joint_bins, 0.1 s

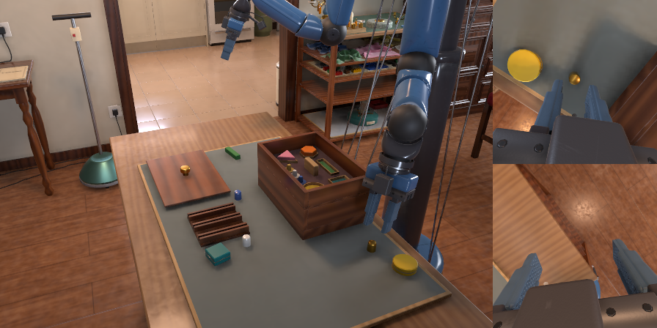R joints 18 2 121 0 -103 0, 471 -342 1022, 32 -11 -94, -31 -95 0, 94. L joints 56 -8 101 6 -79 -22, 301 506 859, 23 15 -96, 57 -82 0, 31. Torso joints 792. Base. Camera 726 1176 1436, -18 -85 -50, -98 21 -2

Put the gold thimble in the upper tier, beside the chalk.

128 128 128 128 128 128 255 128 128 128 128 128 128 85 128 128 128 128
